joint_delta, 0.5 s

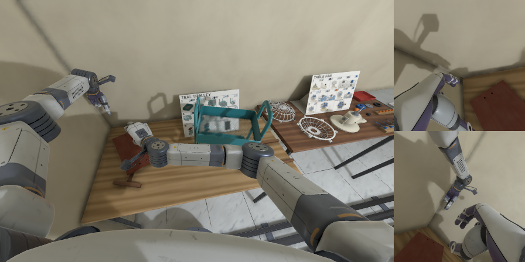R joints 58 -6 -90 88 -14 -47 83, 471 321 308, 38 55 -74, 57 50 66, 36, tips 15 21 124, 24 72 125, 6 72 125, -10 40 66, -22 39 60. L joints 83 45 -91 35 75 -64 35, 674 569 273, -21 -11 -97, -72 -66 23, 96, tips 15 12 123, 23 -106 124, 6 -106 125, -10 -40 66, -21 -39 60. Torso joints 780. Base. Head 5 49. Camera 128 7 768, 65 5 -76, 8 -100 0

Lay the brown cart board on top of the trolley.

R494481481463466515500499t500500500i500499499r499500500l500501499 L499500500499501500499500t500500501m500499499r500500499l500500500 B500500500 E500500
